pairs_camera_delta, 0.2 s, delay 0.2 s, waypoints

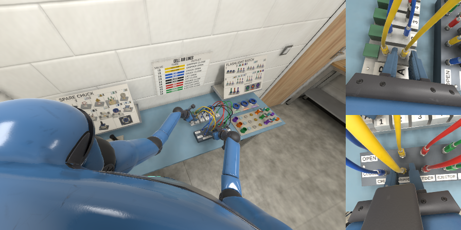R 300 132 888, -23 0 97, 92 -33 22, 26. L 188 26 970, 68 21 70, 32 78 -54, 26. Base. Head 22 55. Camera 1733, 0 -57 -82

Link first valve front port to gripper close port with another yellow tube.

R: position x=+8 y=+1 z=-38 rotation rx=+0.2 ry=+0.0 rz=+0.0 | L: position x=-28 y=-7 z=-28 rotation rx=+0.2 ry=+0.1 rz=-0.1 | base forward=+0 left=+0 turn_left=+0.0 | head pan=-0.9 tilt=+0.1
